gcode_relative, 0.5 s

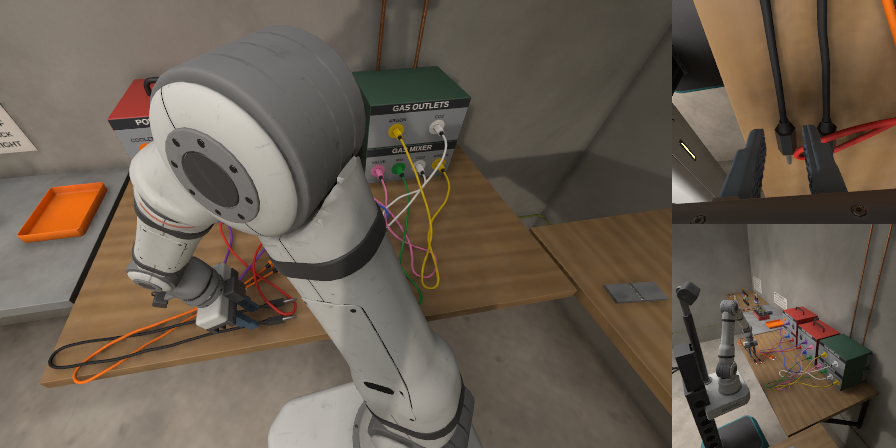R 325 222 46, -3 -42 -91, 100 -8 0, 28. Base. Head -15 47. Camera 1 130 624, 66 -17 -73, -25 -97 0

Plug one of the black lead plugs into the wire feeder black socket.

G91 G1 X-1.9 Y-27.2 Z-22.9 A-4.1 B0.5 C-0.1 S27.7
